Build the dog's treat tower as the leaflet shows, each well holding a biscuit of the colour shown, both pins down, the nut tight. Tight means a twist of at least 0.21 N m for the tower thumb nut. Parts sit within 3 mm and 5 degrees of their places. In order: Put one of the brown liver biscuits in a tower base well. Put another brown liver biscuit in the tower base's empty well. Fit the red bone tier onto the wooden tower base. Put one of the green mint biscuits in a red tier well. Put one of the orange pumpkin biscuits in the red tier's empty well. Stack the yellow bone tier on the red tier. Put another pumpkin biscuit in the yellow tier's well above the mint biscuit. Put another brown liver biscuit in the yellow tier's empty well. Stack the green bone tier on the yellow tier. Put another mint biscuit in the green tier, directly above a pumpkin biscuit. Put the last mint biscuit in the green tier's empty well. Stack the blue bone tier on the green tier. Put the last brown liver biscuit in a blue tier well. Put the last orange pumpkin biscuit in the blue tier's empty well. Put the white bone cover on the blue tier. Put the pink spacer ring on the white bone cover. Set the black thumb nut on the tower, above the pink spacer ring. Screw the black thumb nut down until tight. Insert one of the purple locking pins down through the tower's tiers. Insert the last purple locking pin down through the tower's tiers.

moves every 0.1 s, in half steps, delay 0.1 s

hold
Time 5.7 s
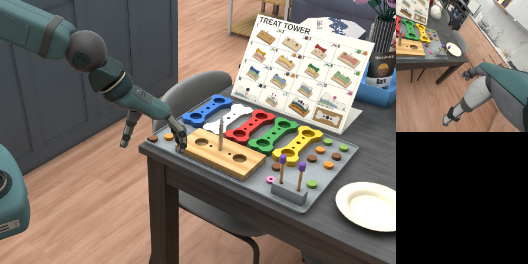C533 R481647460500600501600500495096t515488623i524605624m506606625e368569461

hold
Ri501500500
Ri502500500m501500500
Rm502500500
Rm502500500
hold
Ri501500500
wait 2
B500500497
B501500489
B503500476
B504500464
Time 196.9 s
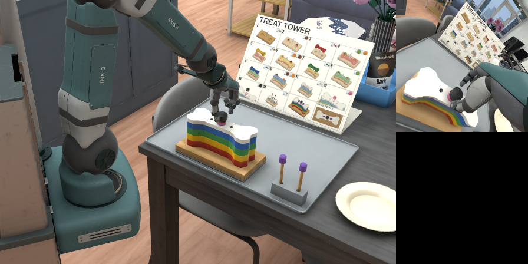C533 R523677543500600500570500571029t514516625i516575626m507544574e458568472

Rt501502500
hold
hold
Rt500501500
hold
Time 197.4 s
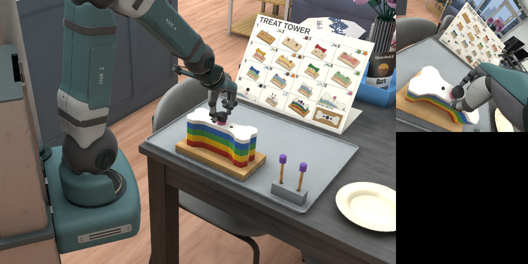C533 R522677542500600500570500571027t515518625i516575626m507544574e457568471

hold
R508498506
R513494515
R505496522500496500500
R493498528500494500500
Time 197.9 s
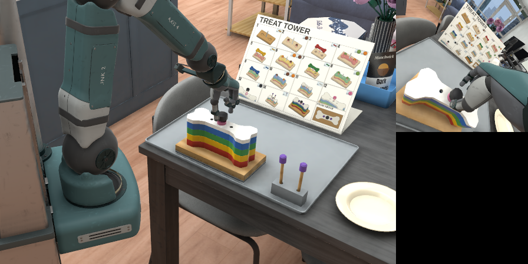C533 R523676544500600500570500571029t515516625i516575626m507544574e458568472

R496500534500494500500
R506500534500496500500t502506499
R519500529t501508499
R529500521502502500500t499511499
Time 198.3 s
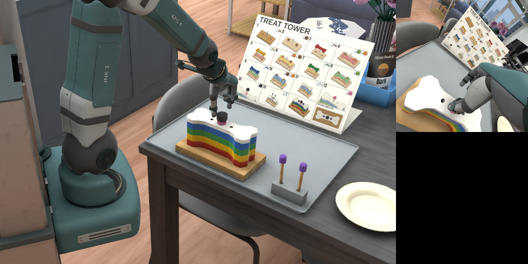C533 R523676550499600499567501574033t518512625i516575626m507544574e460569475

R536500506502506498500t496511499
R536500492500506498500t494509499
R529500477500506500500t491504499
R518500469500508500500t494499500
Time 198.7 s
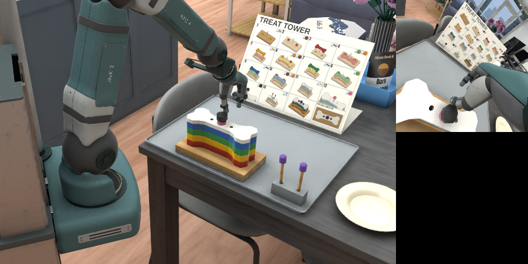C533 R530676551500600500570500571020t517525624i516575626m507544574e463570478

R504500464500506500500t496497500
R494500466500504500500t499495501
R481500473t501494501
R473500483500498500500t502494501
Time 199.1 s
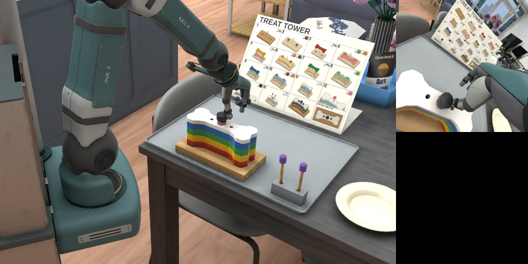C533 R531676545500600500573500568021t512524623i516575626m507544574e462569475

R468500496500494500500t503494501
R467500510500492500500t505494501
R473500523500492500500t506497501
R483500529500492500500t506500500
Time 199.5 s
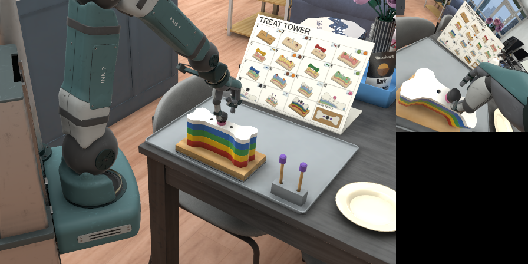C533 R524676544500600500570500571030t512515625i516575626m507544574e458568472

R494500534500494500500t505502500
R506500534500496500500t503504500
R519500529t501506500
R527500519500502500500t498507499
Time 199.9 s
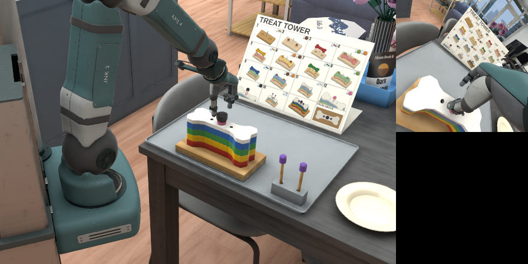C533 R524676551500600500567500574032t519513625i516575626m507544574e460569475

R532500504500506500500t496507499
R534500492500508500500t494507499
R529500477500508500500
R520500467500508500500t490500500
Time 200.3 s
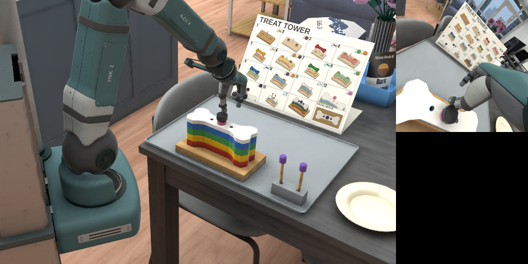C533 R530676551499600500570500571022t520523624i516575626m507544574e463570478

R504500464500506500500t493497500
R492500464t495495500
R479500471t498494501
R473500483500498500500t500494501
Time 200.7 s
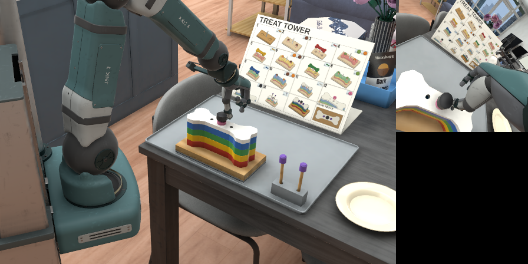C533 R530676544500600500573500568022t511523623i516575626m507544574e462569475

R468500498500494500500t502494501
R468502506500492500500
R474502501t505498500
R480502493
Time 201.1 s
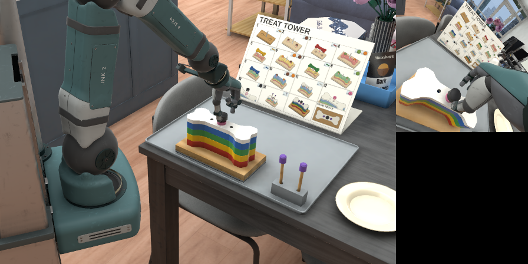C533 R524676543500600500570500571029t512516624i516575626m507544574e458568472

R488502493t503502500
Rt501502500
R500500500
Rt500501500
